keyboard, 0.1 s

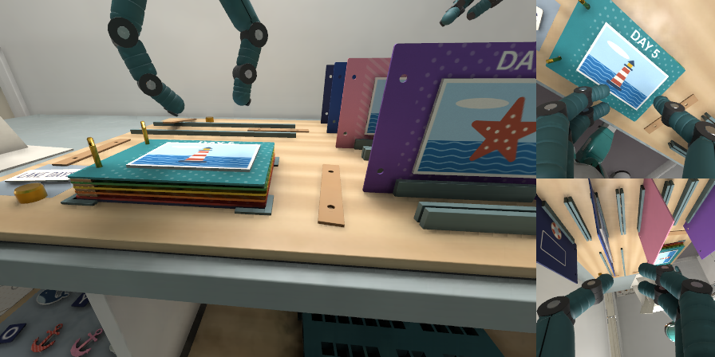R 286 -89 402, -71 70 -4, -9 -15 -98, 28, tips 0 -23 145, 12 22 147, -12 22 147. L -62 14 218, 3 100 2, 87 -3 50, 49, tips 0 41 146, 12 -26 147, -12 -26 147. Base. Head 13 25. Camera 896, 0 42 91, 100 0 0

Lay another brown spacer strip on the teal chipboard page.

R> d9 f9 w3 i2 L> d4 s1 e4 x17 thumb 0 -4 0 index 0 -3 0 middle 0 -3 0
